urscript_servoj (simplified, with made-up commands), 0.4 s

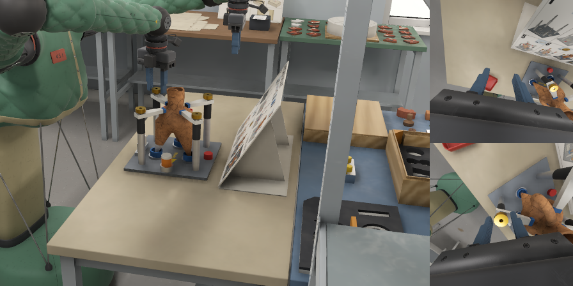R joints 124 44 -112 131 109 -76 1, 551 -117 195, 0 0 -100, 98 -19 0, 39. L joints 102 40 -83 105 102 -102 -104, 734 129 283, 0 0 -100, 16 -99 0, 50. Torso joints 525. Camera 1192 -1593 752, -26 87 -42, 95 30 3
right: servoj([2.1595, 0.7647, -1.9599, 2.2881, 1.9072, -1.3337, 0.0229])
right: rq_move(164)
left: servoj([1.7788, 0.6999, -1.4496, 1.8340, 1.7872, -1.7721, -1.8126])
left: rq_move(139)
set_torso([0.525])

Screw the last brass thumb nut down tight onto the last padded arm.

right: servoj([2.0785, 0.7841, -1.8703, 2.2874, 1.8810, -1.3967, -0.8595])
